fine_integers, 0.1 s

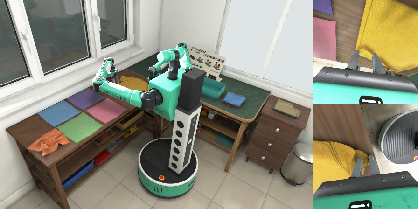R 410 -200 774, 1 0 -100, -100 9 -1, 18. L 623 59 873, -34 -6 -94, 18 -98 0, 35. Base. Camera -759 1210 1963, 49 -63 -60, -76 -64 5
40998,-19983,77421,-21142,23177,-56,1778,62280,5881,87274,30489,2845,-5468,3490,0,0,0

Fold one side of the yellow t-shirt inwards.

41495,-20053,77230,-21092,23228,-26,1486,62289,5871,87257,30485,2846,-5473,3490,8,0,4
